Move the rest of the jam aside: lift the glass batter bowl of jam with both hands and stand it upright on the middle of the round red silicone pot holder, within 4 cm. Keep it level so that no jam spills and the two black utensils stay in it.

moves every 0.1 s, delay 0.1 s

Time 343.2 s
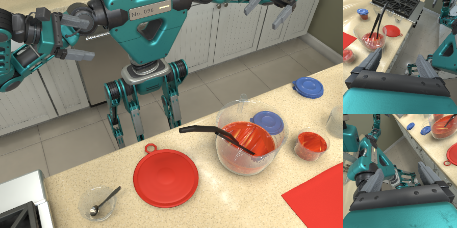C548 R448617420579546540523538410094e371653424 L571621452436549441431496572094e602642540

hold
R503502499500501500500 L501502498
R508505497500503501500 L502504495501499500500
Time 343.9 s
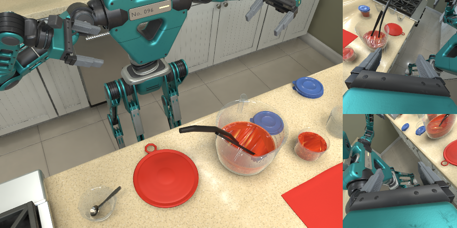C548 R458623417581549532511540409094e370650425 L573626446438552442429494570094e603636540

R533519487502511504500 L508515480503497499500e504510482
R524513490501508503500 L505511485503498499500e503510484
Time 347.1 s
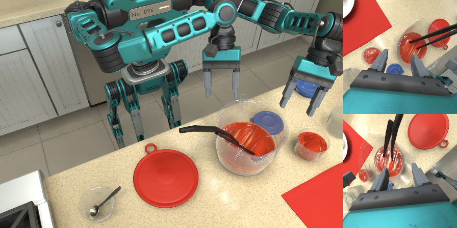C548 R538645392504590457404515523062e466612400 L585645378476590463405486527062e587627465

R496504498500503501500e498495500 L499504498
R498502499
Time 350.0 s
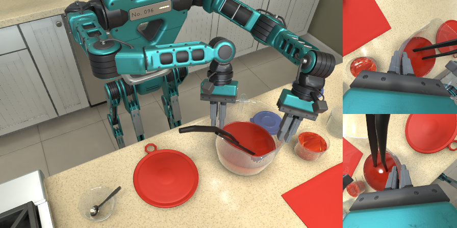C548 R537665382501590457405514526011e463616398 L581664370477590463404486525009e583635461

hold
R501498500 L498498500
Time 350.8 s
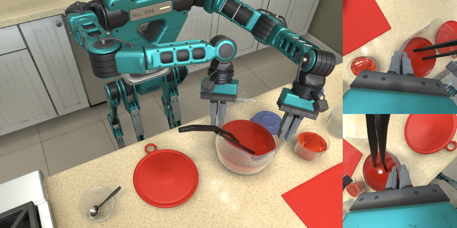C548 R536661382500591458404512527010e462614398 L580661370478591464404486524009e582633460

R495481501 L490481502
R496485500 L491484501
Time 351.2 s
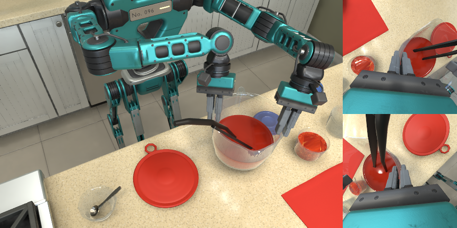C548 R533657382500591458404512527010e459612397 L577657370478591464404486524009e582631459

hold
R502492501
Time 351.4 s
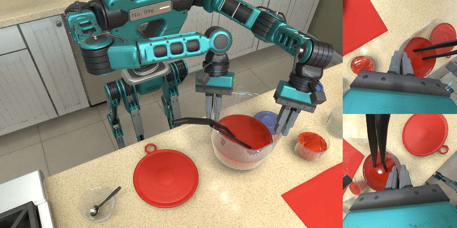C548 R533656382500591458404512527010e459612397 L577656370478591463404486524009e582631459

hold
hold
R499491500 L493490501
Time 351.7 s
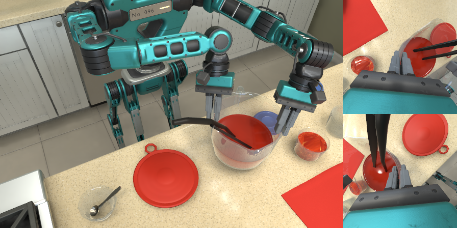C548 R533656382500591458404512527010e459612397 L577656370478591464404486524009e582631459

R495489498 L490489500
R490487496 L485487498
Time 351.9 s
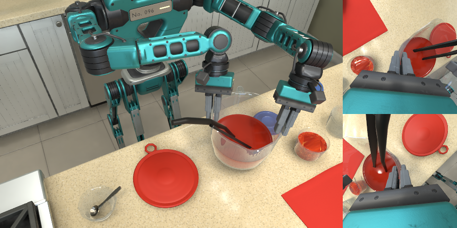C548 R531656381500591458404512527010e458612397 L576656369478591463404486524009e582631459

R486485495 L481485496
R481484494 L475483494
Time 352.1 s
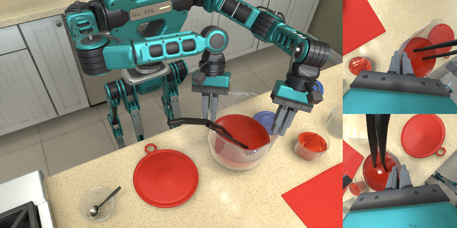C548 R528655380500591458404512527010e455611396 L572655368478591464404486524009e580630458

R476483492 L471482493
R470482490 L465482491
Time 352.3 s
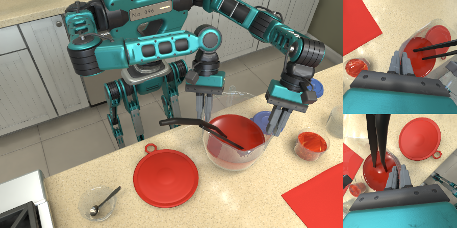C548 R524653379500591458404513527010e453611395 L568653367478591464404486524009e579629457

R466482488 L461483489
R463484487 L458484488
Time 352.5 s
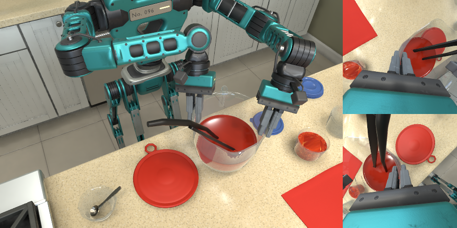C548 R515651375500591458404512526010e442610393 L559651363478591464404486524009e573627452

R462485487 L457485488
R461488487 L456487488
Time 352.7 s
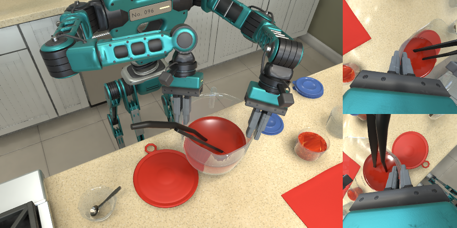C548 R507649372500591458404513526010e433610392 L551649360478591464404486524009e568625449

R461490487 L456489488
R463494487 L457493488
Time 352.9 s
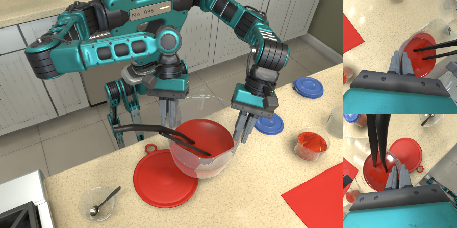C548 R498649369500591458404513526010e425611392 L542649357478591464404486524009e561623446

R465497488e463501505 L460496489
R468501489 L463500491
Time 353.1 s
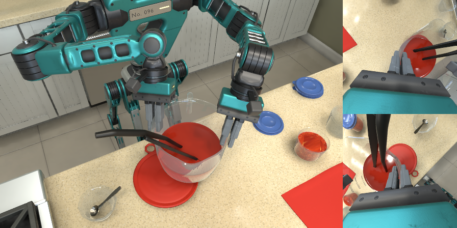C548 R490650366500591458404513526010e417612392 L534650354478591464404487524009e555622444

R472503491 L467504492
R478503493 L473507494
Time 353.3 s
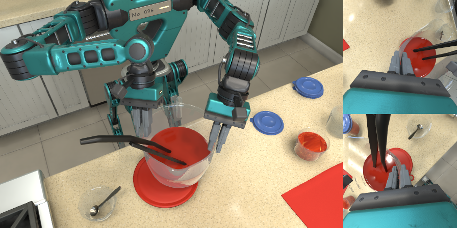C548 R483652363500591458404513527010e410614394 L527652351478591464404487524009e549622442

R483505495 L478509496
R489508497 L484509498
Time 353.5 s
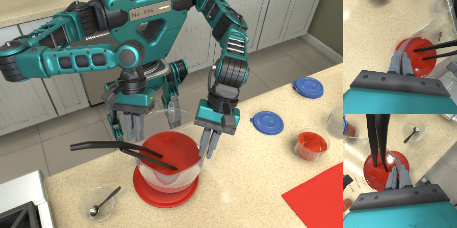C548 R478655362500591458404512527010e406615394 L523656350478591463404486524009e546623441

R493509498 L489509499
R497506499 L492507500
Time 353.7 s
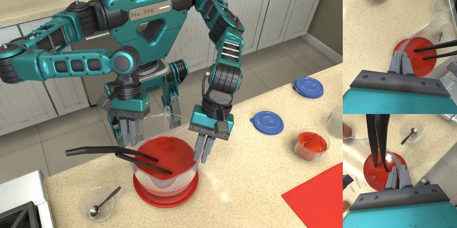C548 R476659361500591458404512527010e404617395 L521660349478591463404487524009e544625441

R499503500 L495501502
R501500501 L497497503
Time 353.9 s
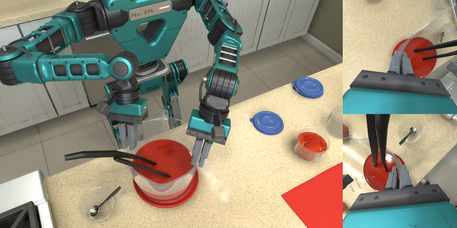C548 R476661361500591458404512527010e403618395 L520662349478591463404487524009e544626441

R501498501 L497496502
R502498500 L498497502
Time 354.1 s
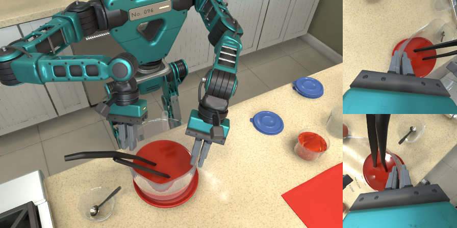C548 R476662361500590457404513527010e403619395 L520662349478590463404487524009e544626441

hold
hold
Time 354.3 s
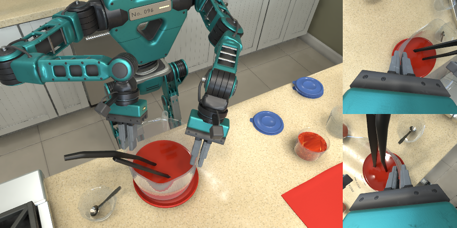C548 R476662361500590457404513527010e403619395 L520662349478590462404487524009e545627441

R502500498499499499521 L499500500500501501522
hold
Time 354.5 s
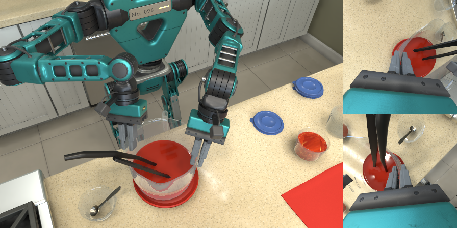C548 R476662362500590457404513526010e403619395 L520662349478590462404487524010e545627441

R501496500 L500497502
R500492503500500499500 L503493504
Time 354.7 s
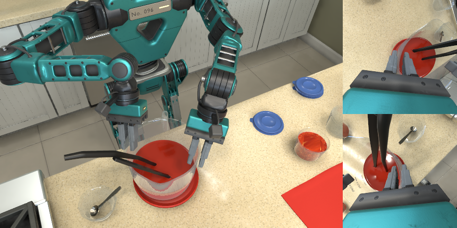C548 R476661361501590457404514526023e403619395 L519661350478590462404487525028e545627441

R499486508 L504486507
R498480512500500500508 L504480511500500500509
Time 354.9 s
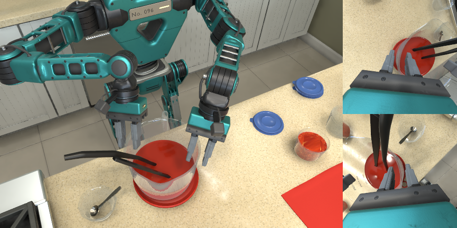C548 R476659363502590457404514526031e402618395 L520658351477590463404486525031e548626442

R497474517500500500500 L504474516e518499504
R495469522500500500528e496486504 L503469520501500500528
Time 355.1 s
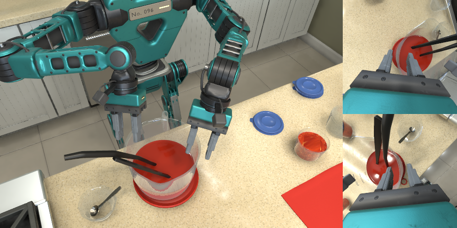C548 R475653367502590457404514526039e402616396 L521653354478590462404487525040e552626443

R492466527e493482506 L499467525
R490467531500500500539 L496466529500500500539
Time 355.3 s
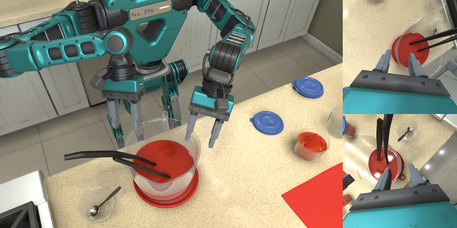C548 R473645372502590457404514526057e400612397 L521645360478590463404486525058e556624444

R489471531 L495471530
R489474529501500500527e492480510 L494475528500500500527
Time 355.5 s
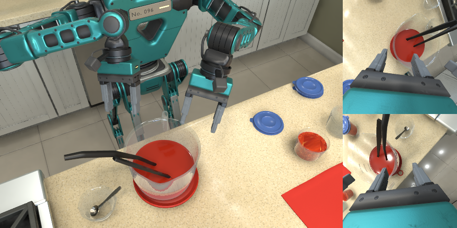C548 R471640378502590456404515526071e400610398 L520640365478590462404487525071e559624445

R490480525e491477512 L492480524
R492485521e493481511 L493484520
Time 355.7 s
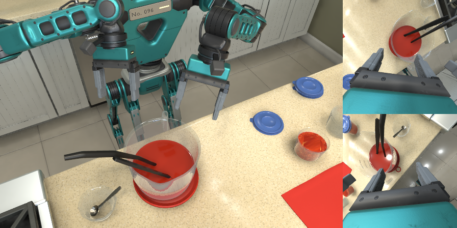C548 R468634385502590457404515526093e396604402 L518634372478590462404487525094e563622447

R494491514 L495490514
R496494508 L497495508501501501500
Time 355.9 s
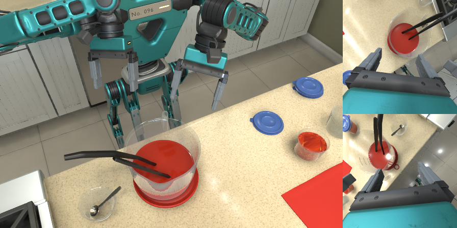C548 R467631389502590457404515526093e395601403 L517631376478590462404487525094e564621448

R498497504 L498498504
hold
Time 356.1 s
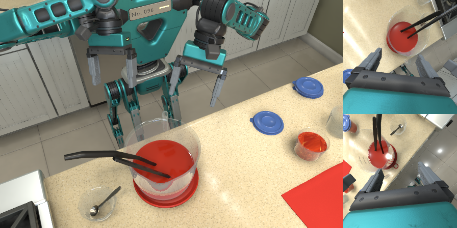C548 R467631390502590457404515526093e395601403 L516631376477590463404486525094e564621448

hold
hold
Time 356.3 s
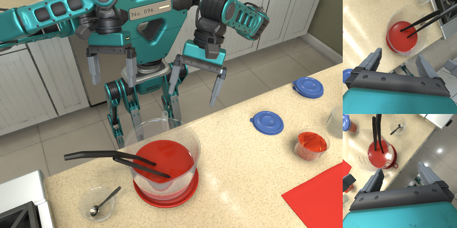C548 R467631390502590457404514526093e395601404 L516631377477590463404486525094e564621448

hold
hold
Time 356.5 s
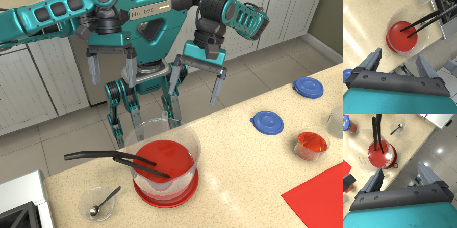C548 R467631390502590457404514526093e395601403 L516631377477590463404486526094e564621448

hold
hold
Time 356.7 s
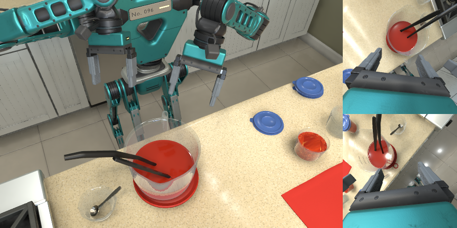C548 R467631390502590457404514526093e395601403 L516631377477590463404486526094e564621448

hold
hold
